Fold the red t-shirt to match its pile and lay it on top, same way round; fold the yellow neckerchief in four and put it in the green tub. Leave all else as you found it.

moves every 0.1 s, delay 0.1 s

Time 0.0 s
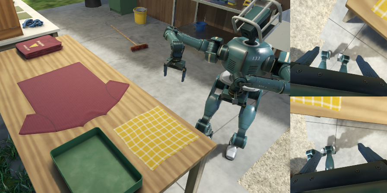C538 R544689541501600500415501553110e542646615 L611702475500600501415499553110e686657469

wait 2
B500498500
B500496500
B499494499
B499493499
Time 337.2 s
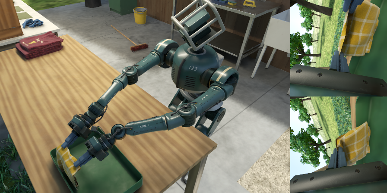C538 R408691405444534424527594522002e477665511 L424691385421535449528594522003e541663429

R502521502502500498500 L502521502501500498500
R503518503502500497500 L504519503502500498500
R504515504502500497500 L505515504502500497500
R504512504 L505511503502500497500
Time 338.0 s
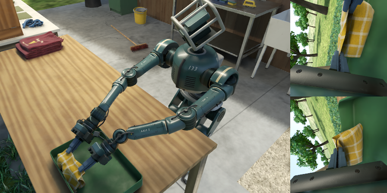C538 R410701407445540426532591525002e475668514 L427701386423540451532591525003e542667428

hold
hold
hold
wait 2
R502501501501500500500 L502501501501499499500
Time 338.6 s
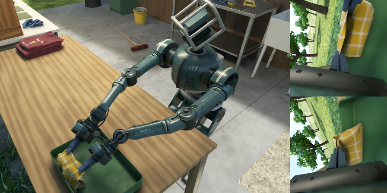C538 R410701407446539426532591525002e475668514 L427701386423540451532591525003e542667428

R504502503501500499500 L504501504
R507502506502500498500 L506502506502500498500
R509503508502500497500 L509503508503500497500
R511504509503500496500 L511503510503500496500e510492489
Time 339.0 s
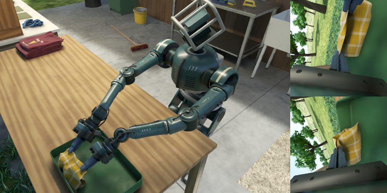C538 R413702409447543427534590528002e470667518 L429702389425544451535590528003e545666425

R512505510504500495500 L512504511504500496500
R513505510505500494500 L513505510505500494500
R513506510505500493500 L513506510506500493500
R512506510506500493500 L512506510506500492500
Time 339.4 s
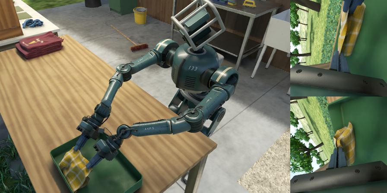C538 R419704413451552430542585533002e466666524 L435703393429553454542585533003e549663421

R512507511507500492500e495491506 L512507511507500492500
R512507510508500491500 L512507510508500491500
R512507510508500491500 L512506510508500491500
R511507509507500491500 L511507509507500491500
